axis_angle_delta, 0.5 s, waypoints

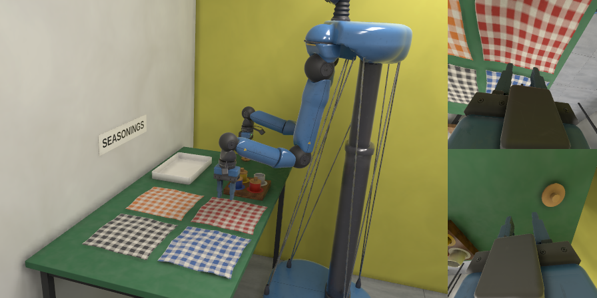R 461 -265 880, 0 0 -100, 0 -100 0, 40. L 376 417 922, 1 0 -100, -100 0 -1, 40. Base. Camera -34 1864 1614, 27 -91 -31, -95 -29 4

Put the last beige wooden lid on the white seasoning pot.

right position: 1.5 -8.1 -2.0; rotation: -0.92 -0.38 -0.07 0.4
left position: 0.0 0.0 0.0; rotation: 0.70 0.40 0.59 0.2
